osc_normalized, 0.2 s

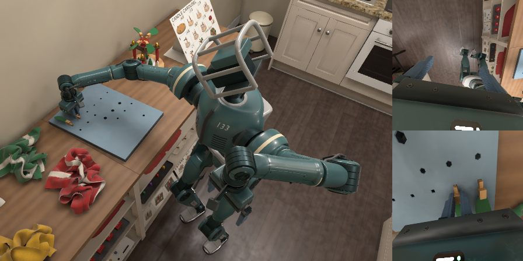R 449 -600 40, 0 0 -100, 90 43 0, 13. L 333 303 449, 0 0 -100, 0 -100 0, 110. Base. Camera 674 512 1232, -43 -46 -78, -79 61 8

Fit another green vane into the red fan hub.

[0.000, -0.001, 0.104, 0.000, 0.001, -0.014, 1.00, 0.000, 0.000, 0.000, 0.000, 0.000, 0.000, -1.00, 0.000, 0.000, 0.000]
